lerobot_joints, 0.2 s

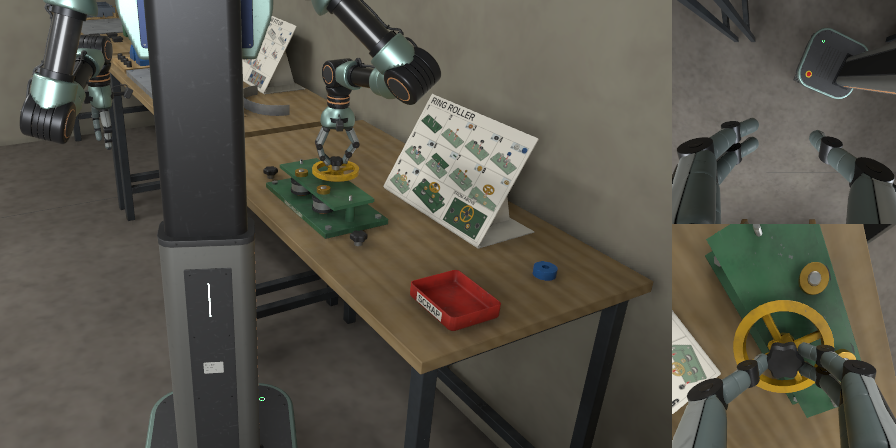R joints -39 43 129 33 -82 -64, 233 -335 992, 0 1 -100, 1 100 1, 30, tips 0 -24 145, 12 23 147, -12 23 146. L joints -23 16 133 15 -109 30, 283 272 1041, 0 0 -100, -95 -33 0, 55, tips 0 37 145, 12 -35 147, -12 -36 147. Torso joints 945. Base. Camera -1534 -87 1687, 89 -13 -45, -13 -99 3
{"right_j1.pos": -39.0, "right_j2.pos": 43.1, "right_j3.pos": 129.0, "right_j4.pos": 32.8, "right_j5.pos": -82.0, "right_j6.pos": -63.8, "right_grip.pos": 24, "right_thumb_x.pos": 0.0, "right_thumb_y.pos": -24.0, "right_thumb_z.pos": 144.9, "right_index_x.pos": 11.5, "right_index_y.pos": 23.2, "right_index_z.pos": 146.7, "right_middle_x.pos": -11.5, "right_middle_y.pos": 23.1, "right_middle_z.pos": 146.3, "left_j1.pos": -22.5, "left_j2.pos": 15.7, "left_j3.pos": 133.4, "left_j4.pos": 15.4, "left_j5.pos": -109.2, "left_j6.pos": 30.5, "left_grip.pos": 44, "left_thumb_x.pos": 0.0, "left_thumb_y.pos": 36.7, "left_thumb_z.pos": 145.3, "left_index_x.pos": 11.5, "left_index_y.pos": -35.5, "left_index_z.pos": 146.7, "left_middle_x.pos": -11.5, "left_middle_y.pos": -36.0, "left_middle_z.pos": 146.6, "t1.pos": 945.0, "forward.pos": 0.0, "left.pos": 0.0, "turn_left.pos": 0.0}

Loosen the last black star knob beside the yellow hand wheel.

{"right_j1.pos": -38.9, "right_j2.pos": 43.2, "right_j3.pos": 129.0, "right_j4.pos": 32.9, "right_j5.pos": -82.2, "right_j6.pos": -92.7, "right_grip.pos": 12, "right_thumb_x.pos": 0.0, "right_thumb_y.pos": -1.1, "right_thumb_z.pos": 135.6, "right_index_x.pos": 11.5, "right_index_y.pos": 3.3, "right_index_z.pos": 139.8, "right_middle_x.pos": -11.5, "right_middle_y.pos": 4.0, "right_middle_z.pos": 140.0, "left_j1.pos": -22.5, "left_j2.pos": 15.7, "left_j3.pos": 133.4, "left_j4.pos": 15.3, "left_j5.pos": -109.2, "left_j6.pos": 30.4, "left_grip.pos": 45, "left_thumb_x.pos": 0.0, "left_thumb_y.pos": 37.6, "left_thumb_z.pos": 145.3, "left_index_x.pos": 11.5, "left_index_y.pos": -36.4, "left_index_z.pos": 146.7, "left_middle_x.pos": -11.5, "left_middle_y.pos": -36.3, "left_middle_z.pos": 146.6, "t1.pos": 945.0, "forward.pos": 0.0, "left.pos": 0.0, "turn_left.pos": 0.0}
